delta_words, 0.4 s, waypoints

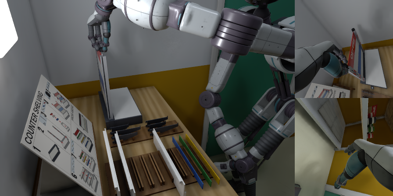R 432 1171 1106, -1 73 68, -100 -3 2, 119, tips 21 -14 152, 30 130 154, 6 130 154. L -205 263 955, -1 100 2, 73 2 -68, 15, tips 22 -38 153, 34 -74 155, 9 -74 155. Base. Camera 1534, -1 48 88, 100 3 0

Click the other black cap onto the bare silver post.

R up 1 tipaway 0t500500500i500500500m500500500 L down 6 tipleft 1 close 15t501488497i499506499m499506497 B500500500
